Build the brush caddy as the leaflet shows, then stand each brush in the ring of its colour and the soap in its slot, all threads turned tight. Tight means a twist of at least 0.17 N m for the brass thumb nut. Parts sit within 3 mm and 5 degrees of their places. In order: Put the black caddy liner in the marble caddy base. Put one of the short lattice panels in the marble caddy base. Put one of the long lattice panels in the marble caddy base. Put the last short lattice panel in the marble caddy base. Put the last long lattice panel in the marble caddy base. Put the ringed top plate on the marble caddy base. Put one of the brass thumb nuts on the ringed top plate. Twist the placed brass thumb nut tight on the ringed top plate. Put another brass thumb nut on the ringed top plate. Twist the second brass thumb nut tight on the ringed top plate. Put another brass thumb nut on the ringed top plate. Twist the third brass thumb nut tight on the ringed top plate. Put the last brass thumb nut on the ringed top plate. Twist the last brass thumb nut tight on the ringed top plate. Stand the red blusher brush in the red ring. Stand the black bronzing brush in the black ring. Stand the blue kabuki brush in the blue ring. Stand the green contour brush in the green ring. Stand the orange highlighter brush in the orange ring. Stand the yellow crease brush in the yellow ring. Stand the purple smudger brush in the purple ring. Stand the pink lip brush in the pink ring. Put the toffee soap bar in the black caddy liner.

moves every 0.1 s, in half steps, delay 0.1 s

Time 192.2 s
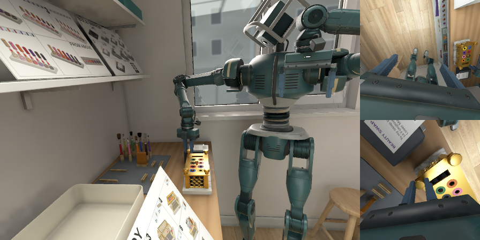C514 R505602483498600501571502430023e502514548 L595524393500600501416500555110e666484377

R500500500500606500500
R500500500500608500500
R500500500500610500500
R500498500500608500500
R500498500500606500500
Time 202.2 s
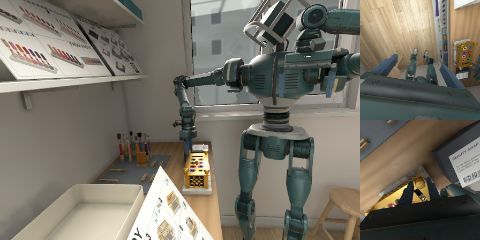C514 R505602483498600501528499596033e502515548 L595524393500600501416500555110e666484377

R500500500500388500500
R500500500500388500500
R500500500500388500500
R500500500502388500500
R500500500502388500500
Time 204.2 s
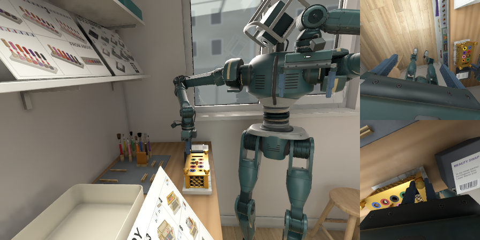C514 R505602483498600502548499588023e502515548 L595524393500600501416500555110e666484377

R500500500498610500500
R500500500498610500500
R500500500500608502500
R500500500500610502500
R500498500500610502500
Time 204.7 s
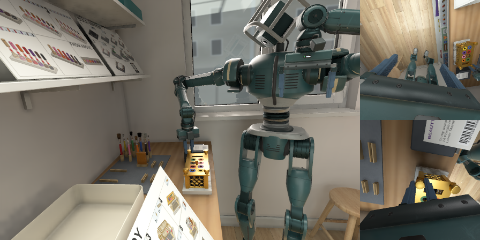C514 R505602483498600502600501507023e502515548 L595524393500600501416500555110e666484377

R500498500500610502500
R500498500500610502500
R500498500500610502500
R500498500500610502500
R500498500500610502500
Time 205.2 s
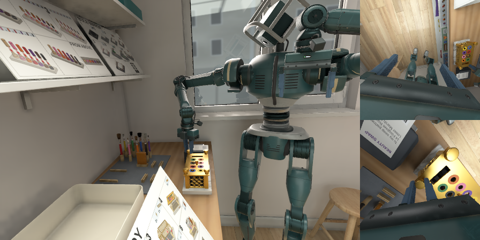C514 R505602483498600501561502421023e503515549 L595524393500600501416500555110e666484377

R500498500500612502500
R500500500500614500500
R500500500500610500500
R500500500500590500500
R500500500500568500500
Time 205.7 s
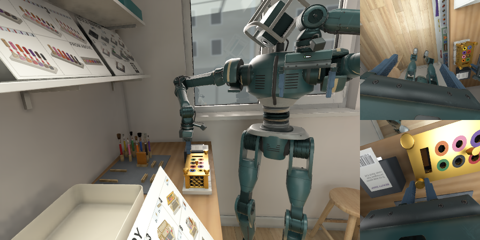C514 R505602483498600502472501404024e503516549 L595524393500600501416500555110e666484377

R500500500500548500500
R500500500500534500500
R500500500500520500500
hold
hold
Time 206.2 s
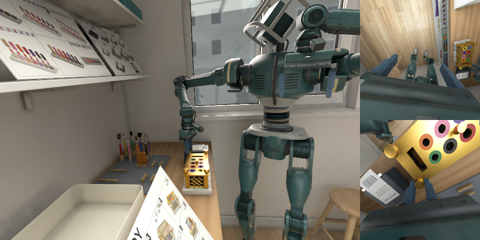C514 R505602483498600502448500415023e503516549 L595524393500600501416500555110e666484377

hold
hold
R500502500e496494496
hold
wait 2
R500504500500500500510
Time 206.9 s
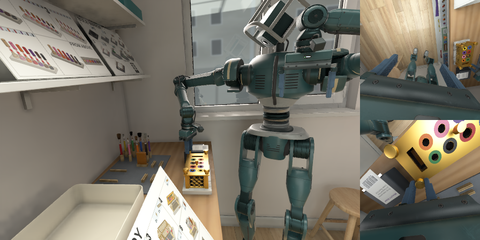C514 R505602483498600502448500415023e502515548 L595524393500600501416500555110e666484377

hold
hold
R500500500
R500496500
R500480500
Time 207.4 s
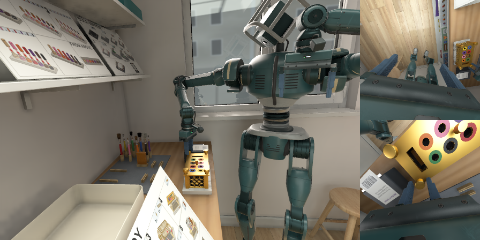C514 R505603483498600502448500415033e502515548 L595524393500600501416500555110e666484377

R498462500
R494440502498494498500
R488428504498486496500
R474436510498476496500
R466452512498468494500
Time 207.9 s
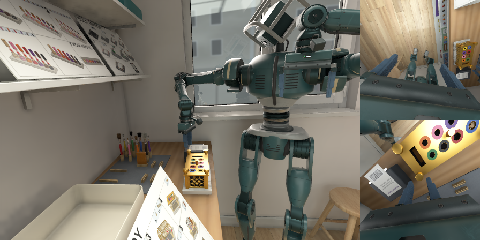C514 R503589483500600501454500411033e505508553 L595524393500600501416500555110e666484377

R462470514498464492500
R462480514498464492500
R462488514498462492500
R462490514498462492500
R462492514500462492500
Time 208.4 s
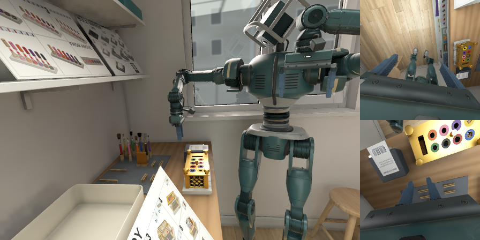C514 R493582488508600500489501401033e506506556 L595524393500600501416500555110e666484377

R462492516500462492500
R462492514500462492500
R462490514500464492500
R462490516502462494500
R462492518502462494500
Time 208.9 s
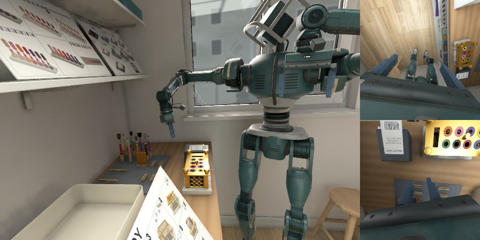C514 R484580492515599505519502402033e505507554 L595524393500600501416500555110e666484377

R462492516504464492500
R462490516504464492500
R460490516504462494500
R460492518504462494500
R462492518504462494500
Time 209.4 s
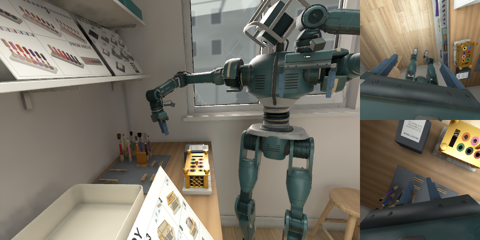C514 R472577497519597515554502416033e502511549 L595524393500600501416500555110e666484377

R460490518506462494500
R460490516506464494500
R460492516506464496503
R460492518506462496500
R458490518506462496500
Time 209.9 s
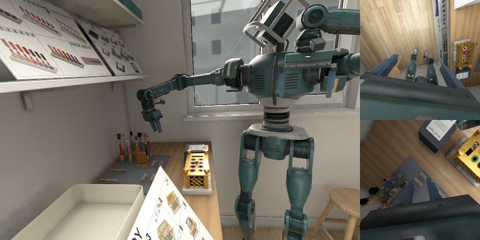C514 R463575501518595525577502436036e500515543 L595524393500600501416500555110e666484377

R458490518508462496500
R458492516508462496500
R458492516508464498500
R456492518508464498500
R456492518508462498500
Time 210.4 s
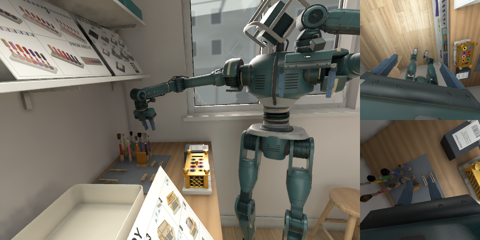C514 R452572506512592537594501465036e498517537 L595524393500600501416500555110e666484377

R456494516508462498500
R456494516508462500500
R456492516508462500500
R456492516508462500500
R456492516508464502500
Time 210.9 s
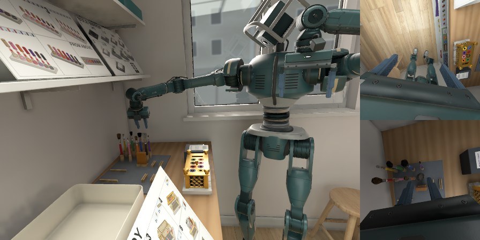C514 R441570511500589546600500499036e497517533 L595524393500600501416500555110e666484377

R456492516508462502500
R456492514508462502500
R454492514508462502500
R454492514508464504500
R454492514506464504500
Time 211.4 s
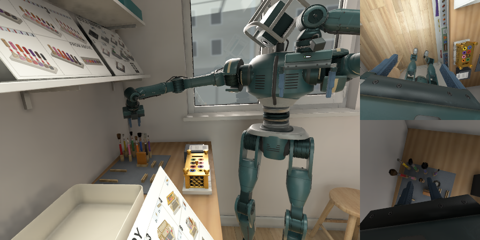C514 R429568515483585549594500533036e497517533 L595524393500600501416500555110e666484377

R454492514506462504500
R456492512506462504500
R456492512506464506500
R454494512506464506500
R454498512506462506500
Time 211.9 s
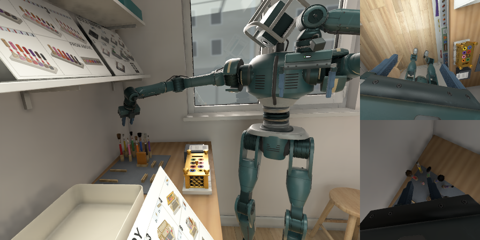C514 R417566519464582545578500563036e497515536 L595524393500600501416500555110e666484377

R454504512506462506500
R456512510506464506500
R456528510504464506500
R460540508504466506500
R472544506502476506500
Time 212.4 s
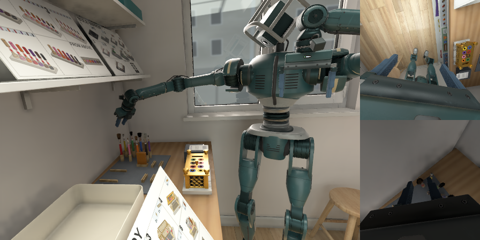C514 R405570522446577534552499585036e498516538 L595524393500600501416500555110e666484377

R486538502500486504500
R494524502
hold
hold
hold
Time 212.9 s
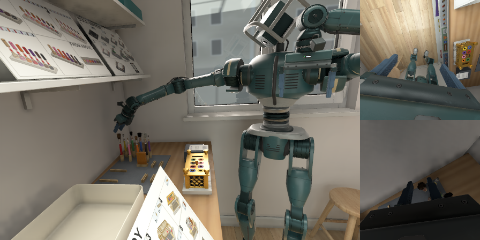C514 R402577522442576529544499590036e498518538 L595524393500600501416500555110e666484377

R500520500
R500540498
R500556498
R498558500
R500562500
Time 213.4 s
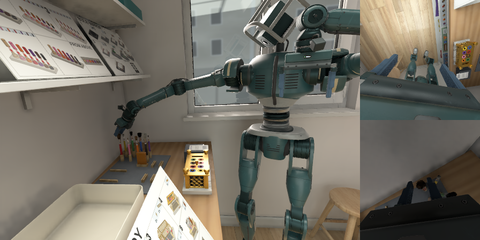C514 R402585522442576529544499590036e498522534 L595524393500600501416500555110e666484377

R502558500
R502548500
R500534500
R500518500
R500506500
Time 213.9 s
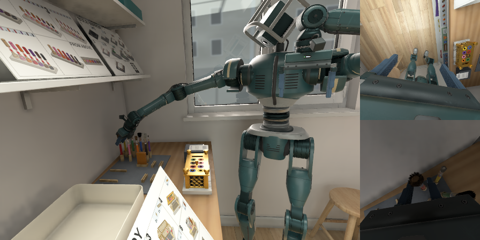C514 R401598522442576530544499590036e498528529 L595524393500600501416500555110e666484377

hold
R500500500500500500464
hold
hold
hold
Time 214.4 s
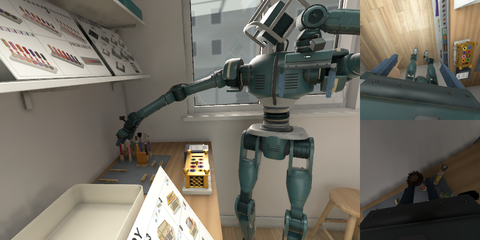C514 R401598523442576530544499590020e498528529 L595524393500600501416500555110e666484377

hold
hold
hold
hold
R500482500
R500462500
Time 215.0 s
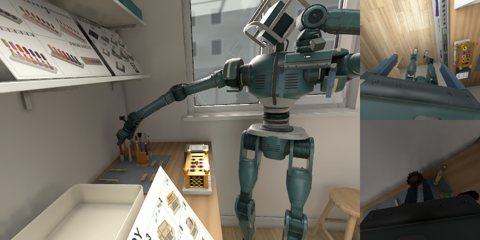C514 R401597522442576530544499590014e498527530 L595524393500600501416500555110e666484377

R500438500
R502418498
R510408488500498500500
R522406472500496500500
R542430450500492500500
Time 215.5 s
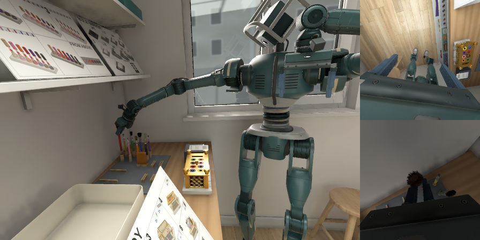C514 R405574518441576528542499591014e499517539 L595524394500600501416500555110e666484377

R558456432500488500500
R570478422500486498500
R574488420500486498500
R580492420500486500500
R580494422500486500500
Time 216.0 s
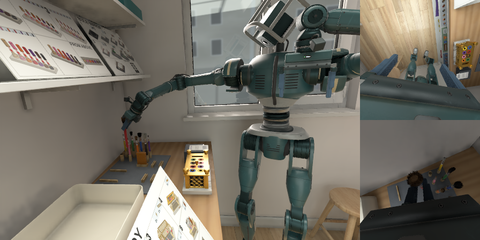C514 R422568499438575521532499595014e501513545 L595524393500600501416500555110e666484377

R584496424500486500500
R586496426500486498500
R588494430500486498500e494500488
R588492432500486500500e494500486
R590492436500486500500
